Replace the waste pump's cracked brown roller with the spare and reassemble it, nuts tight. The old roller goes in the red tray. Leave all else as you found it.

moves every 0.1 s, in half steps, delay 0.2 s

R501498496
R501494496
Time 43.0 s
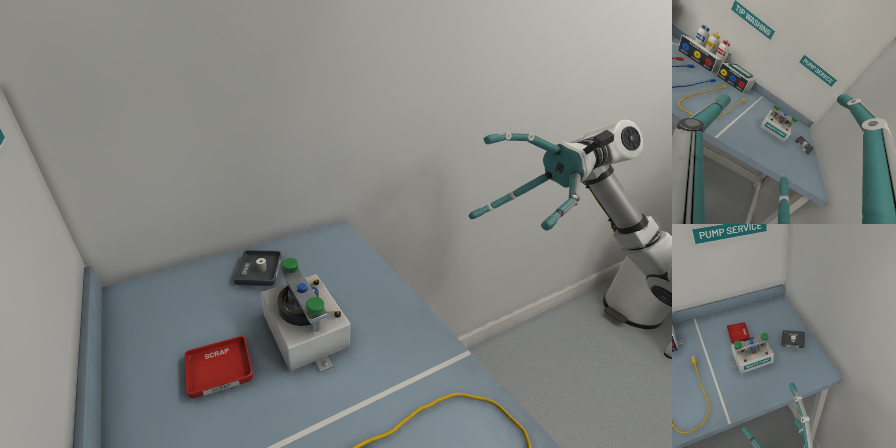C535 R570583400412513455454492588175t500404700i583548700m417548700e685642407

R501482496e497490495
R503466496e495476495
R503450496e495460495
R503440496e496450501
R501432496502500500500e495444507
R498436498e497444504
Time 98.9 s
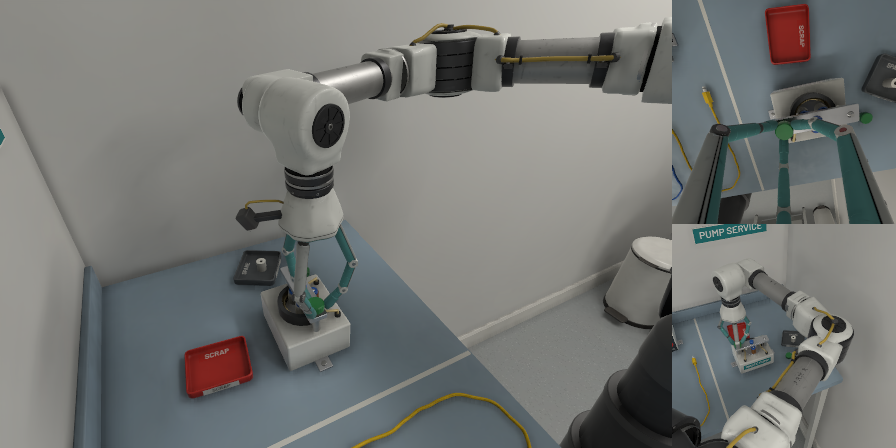C535 R490608358500600500518500598022t500483699i515509699m485508699e546534427

R500498498500370500500
R500498498500370500500
R500498498500370500500
R501498496500370500500
R501498496500370500500
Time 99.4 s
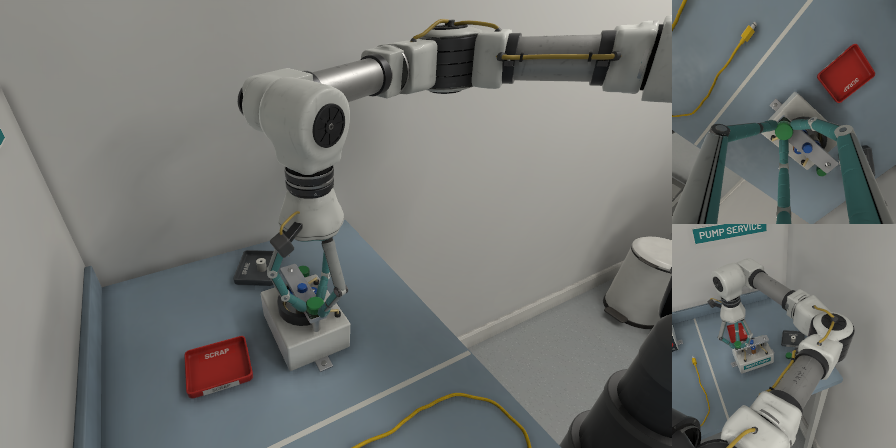C535 R490608359500600500430500572022t500483699i515509699m485508699e546532427

R501498496500370500500
R501498496500374500500
R501498496500388500500
R503498496500408500500
R503498496500440500500
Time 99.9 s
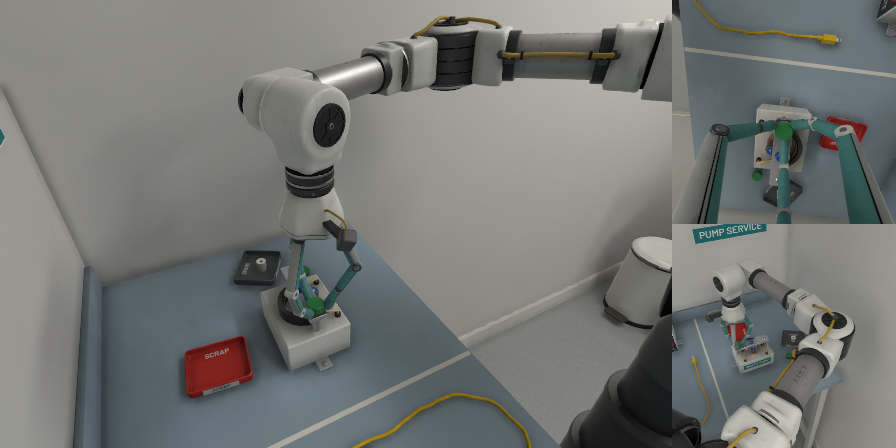C535 R490608359500600500401500485022t500483699i515509699m485508699e546531427

Rt500513496i486490494m517491493
hold
hold
hold
R501498496500516500500t500510498i489492496m513493496
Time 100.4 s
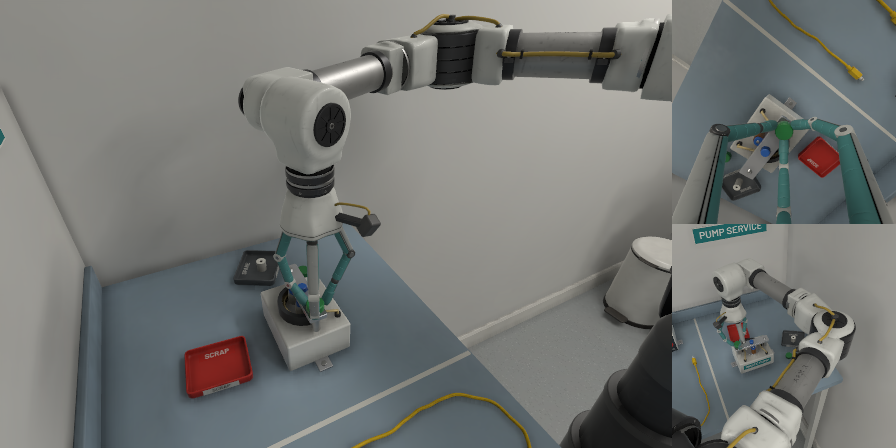C535 R490608359500600500416500446022t500483699i515509699m485508699e546531427

R501498496500538500500t500503499i496497499m505498499
R501498496500574500500t500499500i500501500m499500500
R503498496500604500500i501502500m499500500
R503498496500624500500t500499500i501502500m498500500
R502498498500630500500t500498500i502502500m498500500
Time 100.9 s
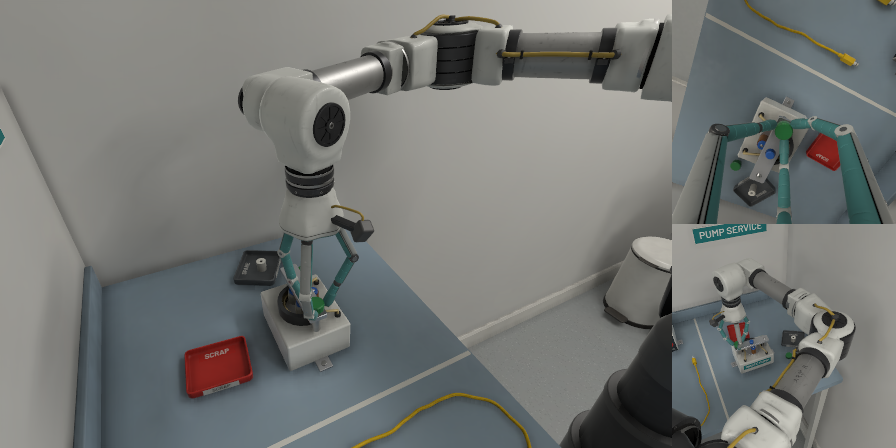C535 R490608358500600500405500469025t500481700i516509699m484510700e546531427

R500498498500632500500t500497500i503501500m497500500
R500498498500632500500i502501500
R500498498500634500500
R500498498500634500500t500499500m500501500
R500498498500634500500
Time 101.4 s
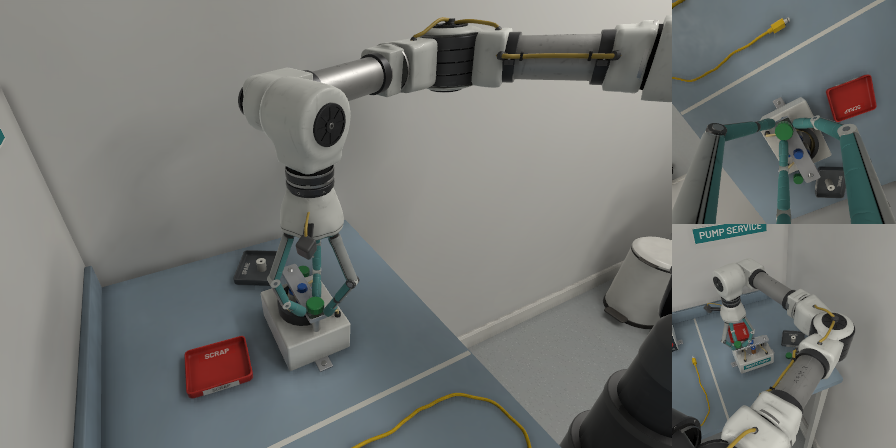C535 R490608358500600500420500559032t500478700i519511699m480511700e546532427

R502498498500634500500i501500500
R503498496500632500500
R503498496500632500500
R501498496502632500500
R500498498502634500500
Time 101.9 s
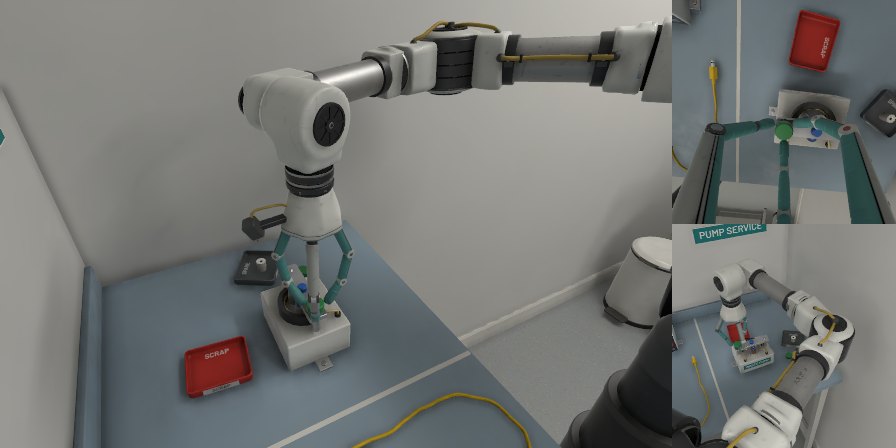C535 R490608358500600500504500600033t500477700i520511699m480511700e546533427

R500498498500634500500
R500498498500634500500
R502498498500632500500
R503498496500632500500e502520498
R503500496500632500500
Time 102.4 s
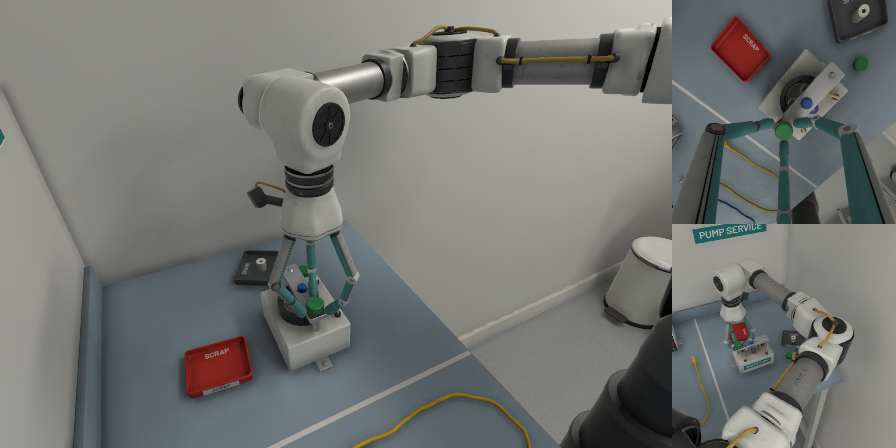C535 R490608359500600500585500552033t500477700i520511699m480511700e546535427

R503500496500634500500
R500498498502634500500
R501498496502634500500
R501498496500632500500
R503498496500632500500
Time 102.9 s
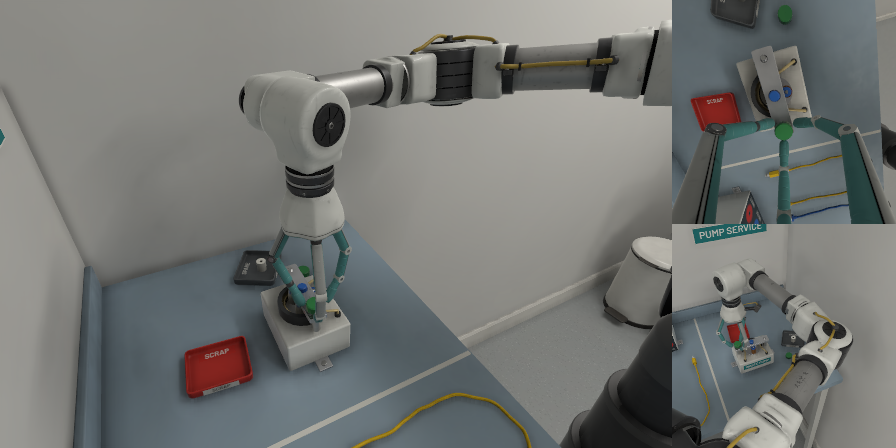C535 R490608359500600500591500459033t500477700i520511699m480511700e547538427

R502498498500634500500
R500498498500634500500
R500498498500634500500
R500498498500630500500
R503498496500616500500
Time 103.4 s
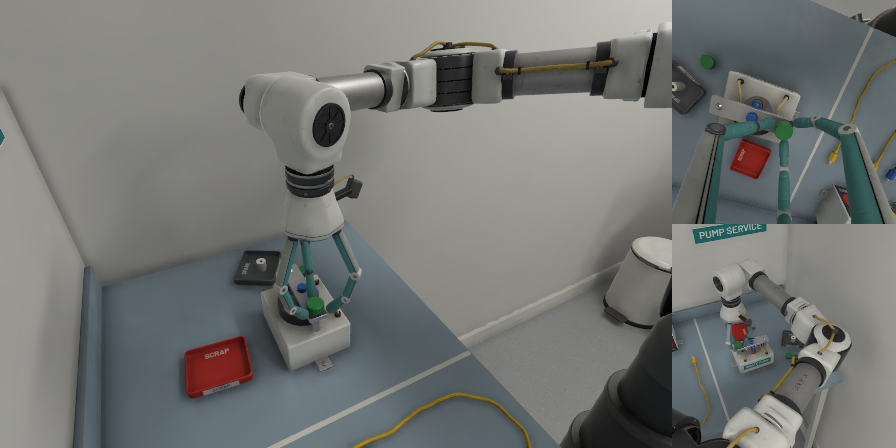C535 R490608358500600500517500402033t500477700i520511699m480511700e547541426

R503498496500594500500
R501498496500560500500
hold
hold
R502498498502502500500
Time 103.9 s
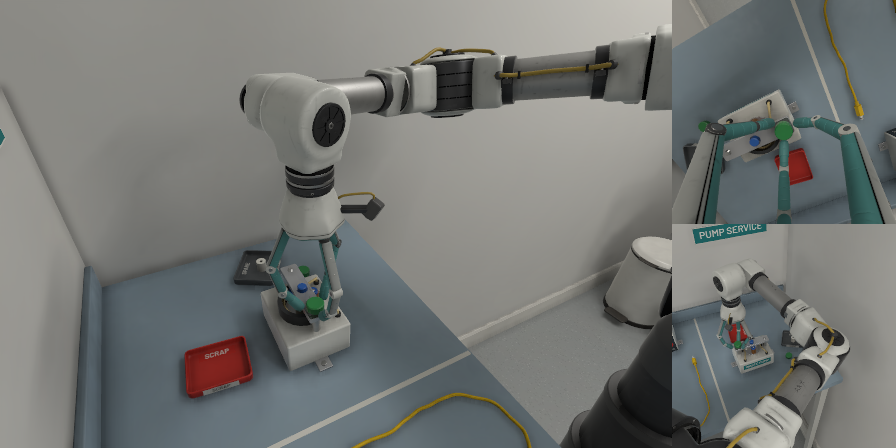C535 R490608358500600500449500414033t500477700i520511699m480511700e547543426

hold
hold
R501498496500500500500
R501498496500498500500t500505500i496498500m505497500
R501498496500494500500
R502500498500484500500t500505500i496498500m505497500
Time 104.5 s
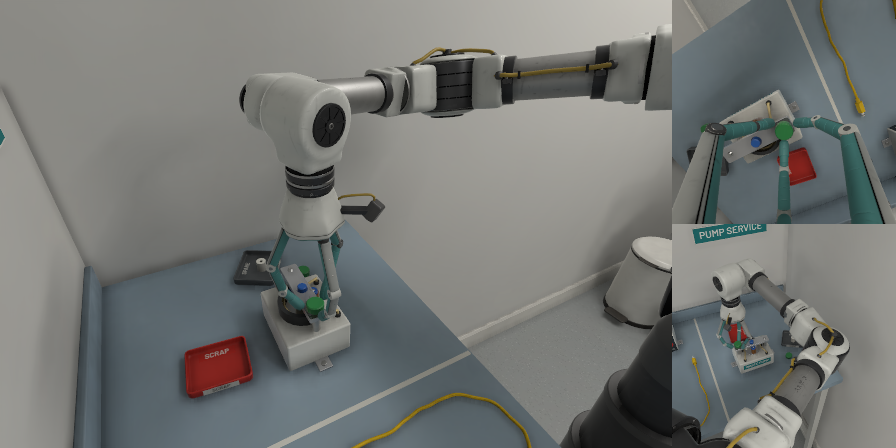C535 R490608359500600500447500415033t500477700i520511699m480511700e547543426

R502498498500470500500t500501500i496498500m501499499
R502498498500450500500i499500500
R501498496500426500500t500506498i494496498m509495497
R500498498500402500500t500511496i489491495m516492494
R500498498500382500500m516493495
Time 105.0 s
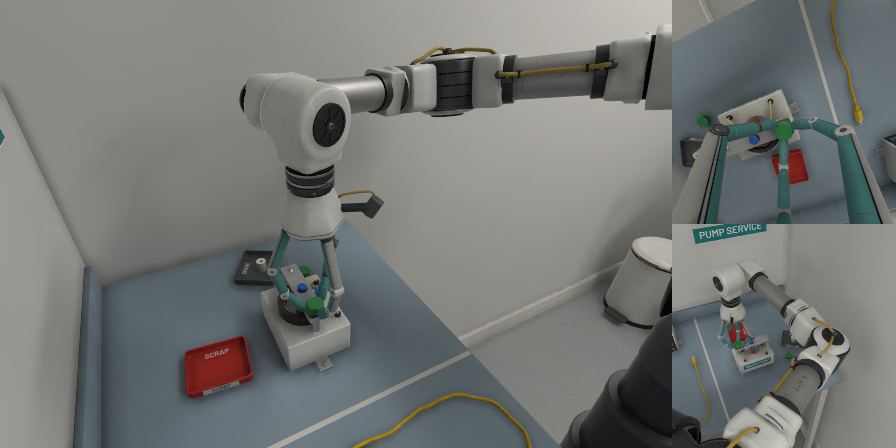C535 R490608359500600500461500408026t500481700i516510700m482509700e547543426

R501498496500372500500t500510497
R503498496500368500500
R503498496500366500500m515494496
R503498496502364500500i489492496
R503498496500364500500
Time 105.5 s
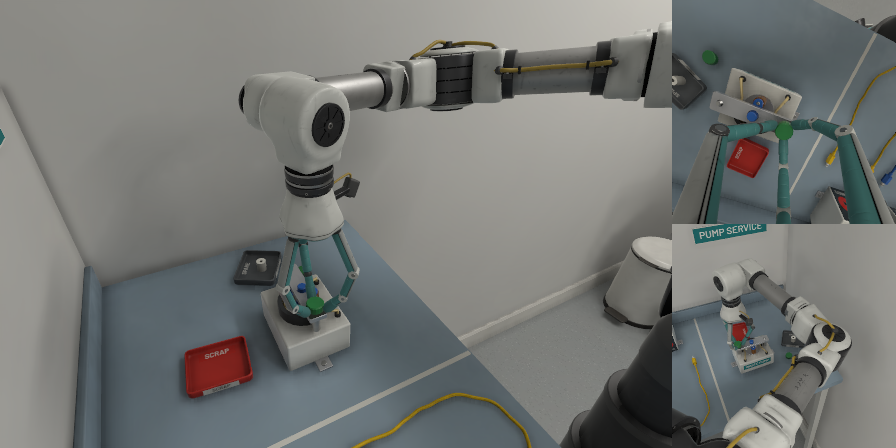C535 R490608359500600500541500409023t500482699i515509699m484508699e547540426

R503498496500364500500
R502498498500366500500
R502498498500366500500
R500498498500366500500i489492496m515495495
R500498498500364500500
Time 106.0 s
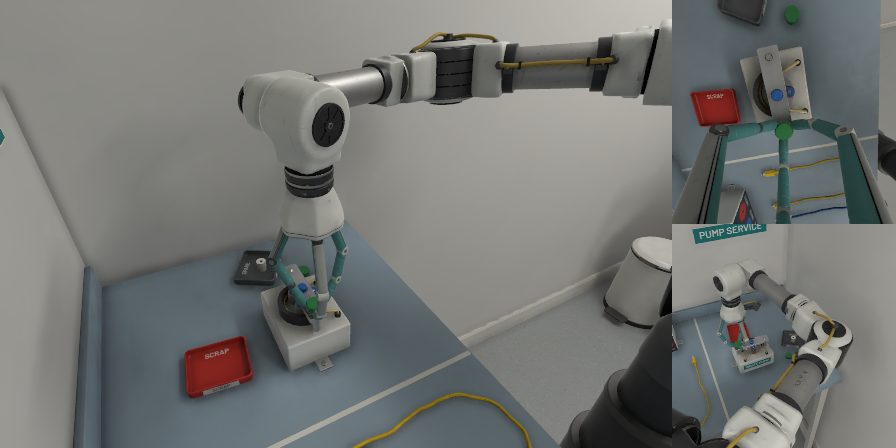C535 R490608358500600500599500484023t500482699i515509699m485508700e547537427

R500498498500364500500
R502498498500364500500
R502498498500366500500
R502498498500366502500
R500498498500366502500
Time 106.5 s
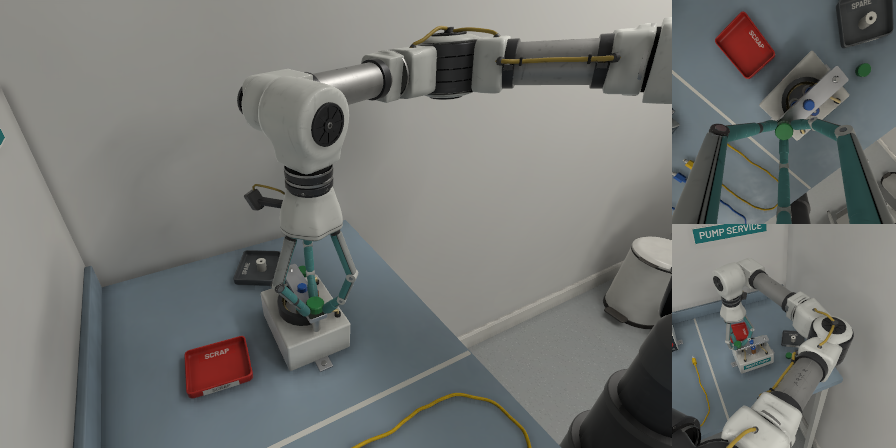C535 R490608358500600500568500574023t500482699i515509699m485509700e546535427

R500498498500364500500
R501498496500364500500
R501498496500364500500
R501498496500364500500
R501498496500366500500
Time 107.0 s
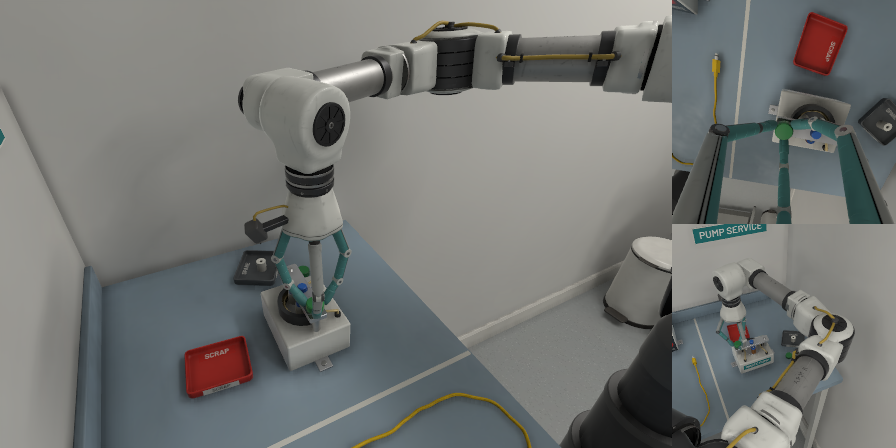C535 R490608359500600500476500597023t500482699i516509699m485509700e546533427

R501498496500366500500
R501498496500366500500
R501498496500364500500
R501498496500364500500
R501498496500374500500
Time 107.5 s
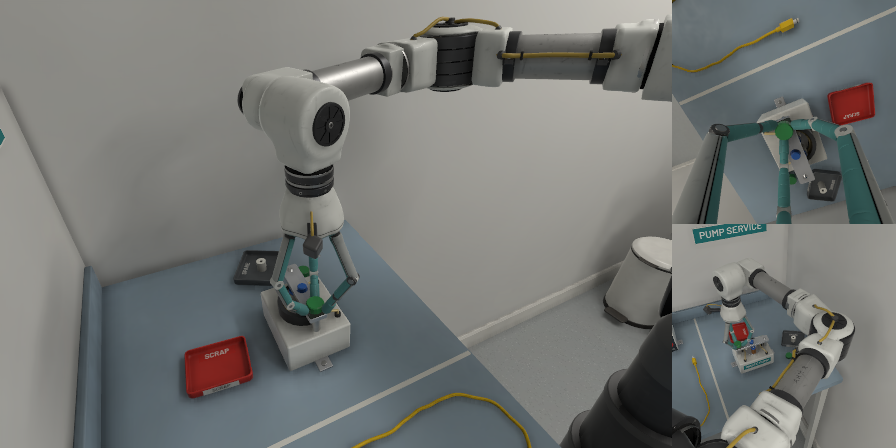C535 R490607359500600500406500534023t500483699i515509699m485509700e546532427

R503498496500392500500t500511497i487490495m517494494
R503498496500420500500t500512497i485489494m518493494
R503498496500454500500t500514496i483488493m520492493
Rt500512497i485489494m518492494
Rt500513496i483489493m520491493
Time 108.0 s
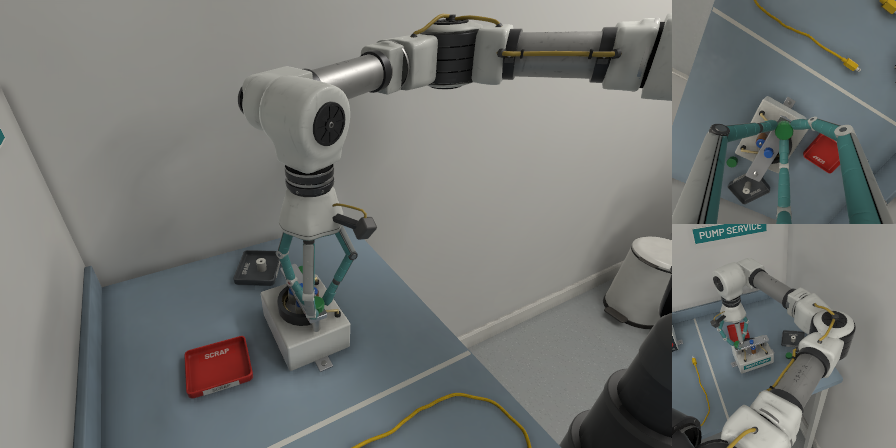C535 R490607359500600500413500451023t500483699i515509699m485509700e546531427

hold
hold
R501498496500518500500t500507498i491494497m510495497
R501498496500540500500t500500501i500500501m500500501
R501498496500574500500t500499500i501501500m499500500
R503498496500604500500t500499500i501501500m499501500
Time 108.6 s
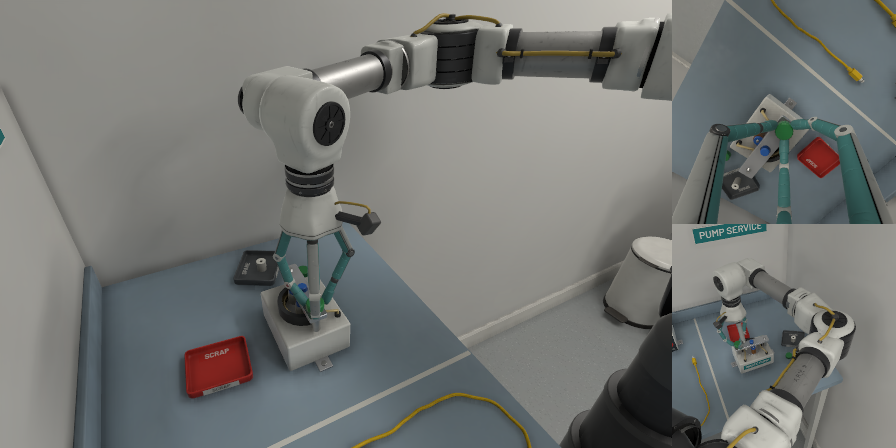C535 R490607359500600500416500446023t500483699i516509699m485509700e546530427

R503500496500622500500t500499499i501501499m499501499
R502498498500630500500t500498499i502502499m498501499
R500498498502634500500t500497500i502502500m497501500
R500498498502634500500i502501500m498500500
R500498498500634500500m498501500
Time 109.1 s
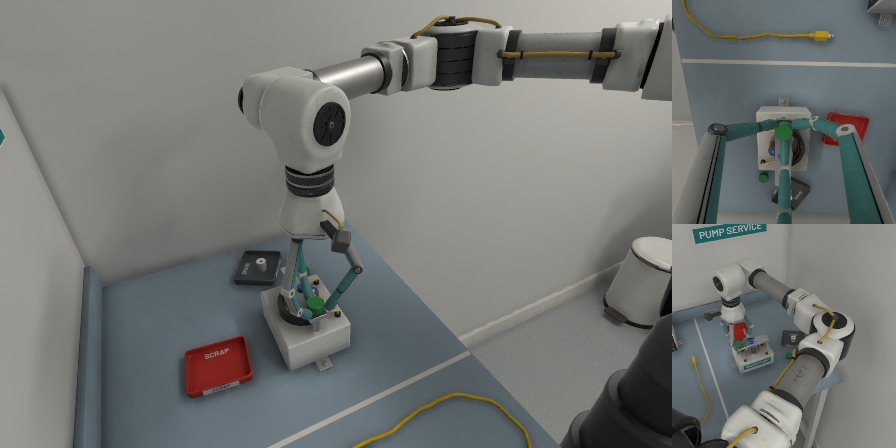C535 R490607358500600500401500514029t500480699i518510699m482511700e546531427

R500498498500634500500t500499500
R500498498500634500500m499500500
R503498496500634500500
R503498496500634500500m500499500
R502498498500634500500
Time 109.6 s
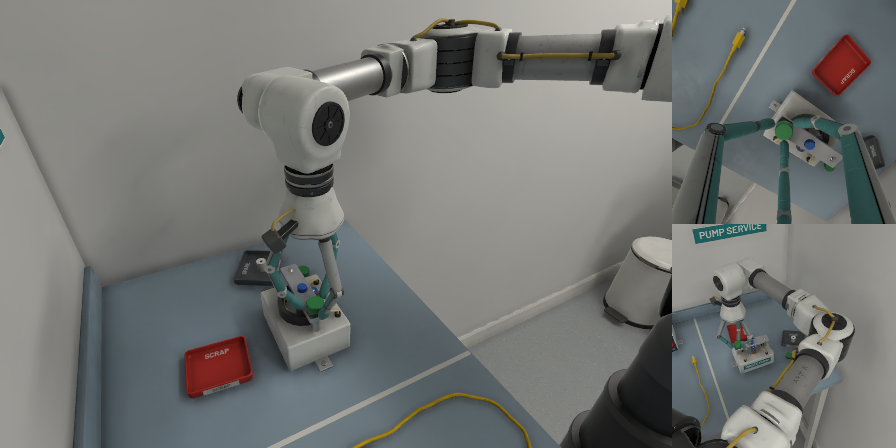C535 R490607359500600500456500590034t500477699i520511699m480512700e546532427

R500498498502634500500
R500498498502634500500
R501498496502632502500
R501498496500632502500
R502498498500634502500
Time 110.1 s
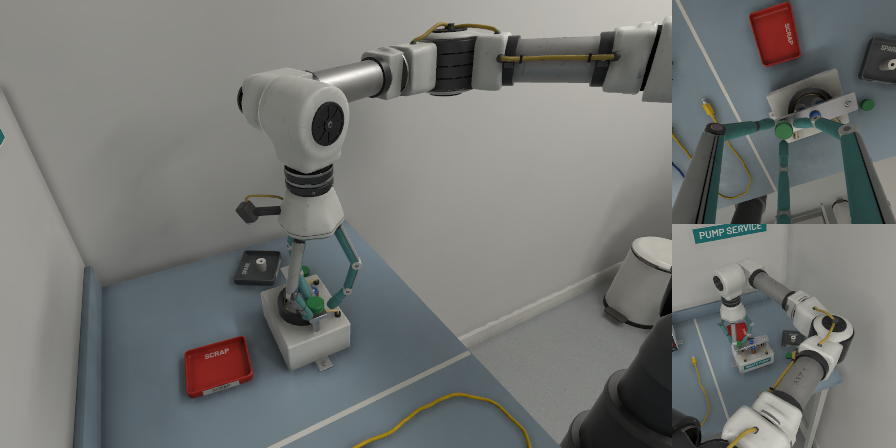C535 R490607359500600500550500586034t500477699i520511699m479511700e546534427

R502498498500634500500
R502498498500634500500
R501498496500634500500e501522496
R501498496500634500500
R501500496500634500500
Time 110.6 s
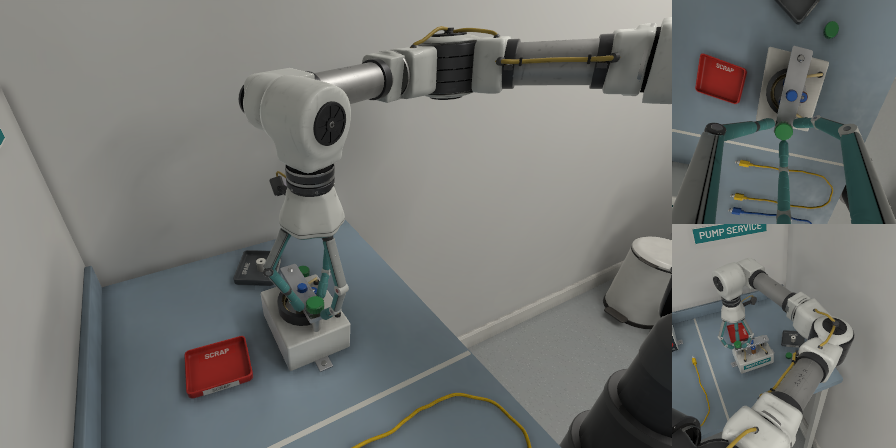C535 R490607359500600500600500507034t500477699i520511699m479511700e547536427

R500498498500634500500
R502500498500634500500
R503498496500634500500
R503498496500632500500
R501498496500632500500
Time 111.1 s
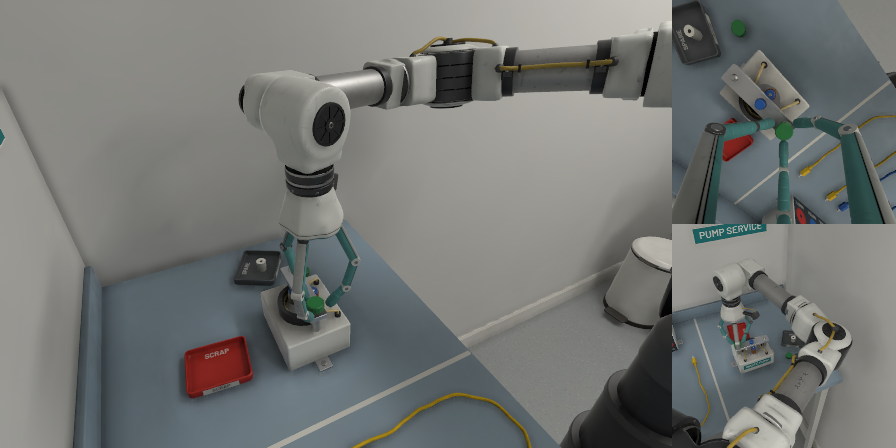C535 R490607359500600500561500421034t500477699i520511699m479511700e547540427

R500498498500630500500
R500498498500616500500
R502498498500596500500
R503498496500562500500
hold
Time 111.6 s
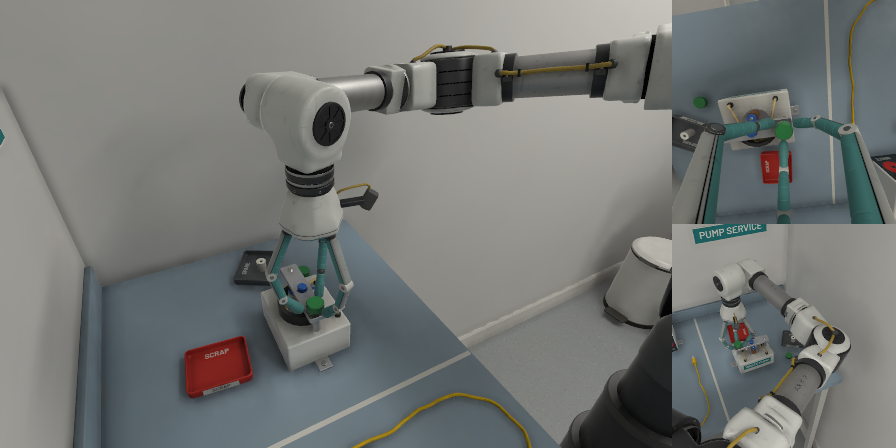C535 R490607359500600500472500404034t500477699i520511699m479511700e547542426

hold
hold
hold
R500498498500496500500t500503500i498499501m503499500
R500498498500490500500t500505500i497498500m505497499
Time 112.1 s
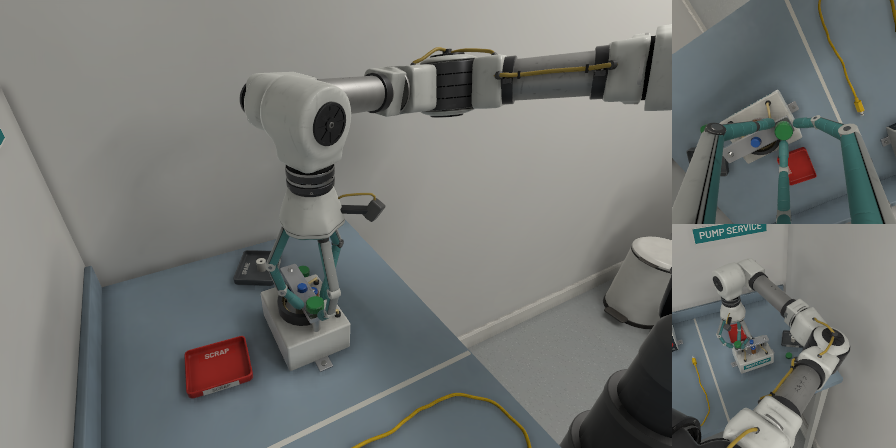C535 R490607358500600500447500415034t500477699i520511699m479511700e547543426

R500498498500476500500t500505500i496498500m505497500
R500498498502462500500t500505500i495498500m505497500
R501498496502436500500t500499500i496498500m500501500
R501498496500414500500t500503499i497498499m504498498
R501498496500392500500t500508497i492493496m511495496
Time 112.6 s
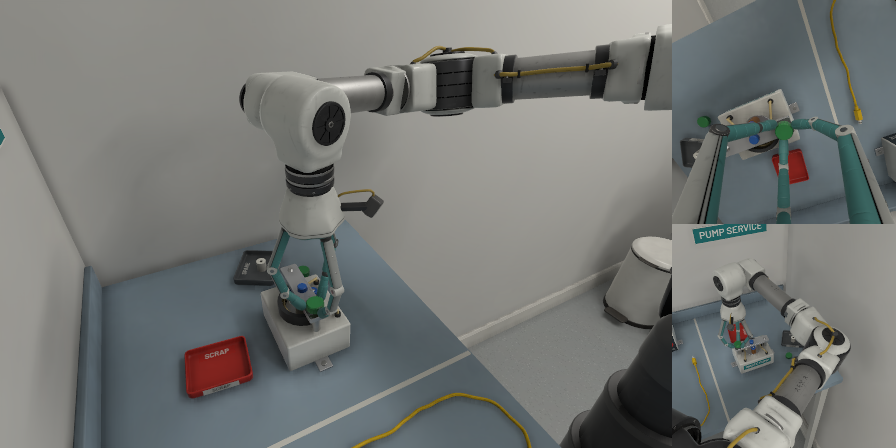C535 R490607359500600500460500408025t500482700i516510700m483509700e547543426

R500498498500378500500t500512496i490492495m514493495
R502498498500368500500
R502498498500366500500t500510497i490492496m512493496
R502498498500364500500
R503498496500364500500i490491496
